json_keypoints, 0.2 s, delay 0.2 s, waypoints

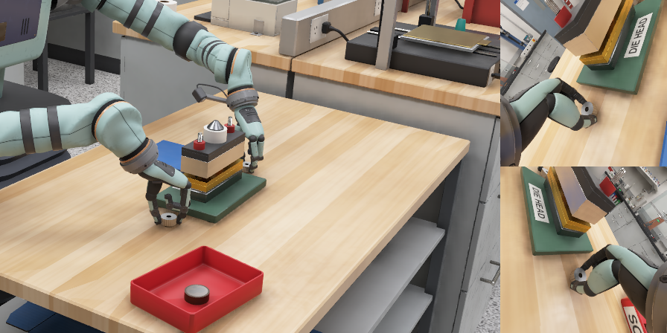R 609 -168 14, 0 0 -100, 80 60 0, 11, tips 13 23 105, 13 56 105, 5 37 57. L 609 126 14, 0 0 -100, -86 51 0, 11, tips 13 -22 104, 13 -56 105, 5 -37 58. Base. Camera 1242 -1230 619, -39 84 -38, 89 45 8
{"right": {"points": [609.4, -168.5, 133.8, 596.8, -177.7, 13.9, 621.6, -159.1, 13.8], "thumb": [12.8, 22.8, 104.5], "index": [13.2, 56.2, 105.2], "middle": [5.4, 36.7, 57.4]}, "left": {"points": [609.2, 125.7, 134.4, 595.9, 133.7, 14.4, 622.8, 117.9, 14.4], "thumb": [12.9, -22.4, 104.3], "index": [13.2, -55.7, 105.0], "middle": [5.3, -36.8, 57.7]}, "base": [0.0, 0.0, 0.000]}

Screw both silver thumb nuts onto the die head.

{"right": {"points": [609.5, -168.5, 139.7, 601.3, -174.4, 19.7, 617.3, -162.4, 19.7], "thumb": [13.7, 34.8, 101.6], "index": [14.4, 44.6, 102.2], "middle": [5.4, 36.6, 56.3]}, "left": {"points": [609.3, 125.7, 140.2, 600.8, 130.8, 20.2, 618.1, 120.7, 20.2], "thumb": [13.9, -35.1, 101.3], "index": [14.7, -44.2, 101.6], "middle": [5.2, -36.8, 56.6]}, "base": [-0.1, 0.1, 0.000]}
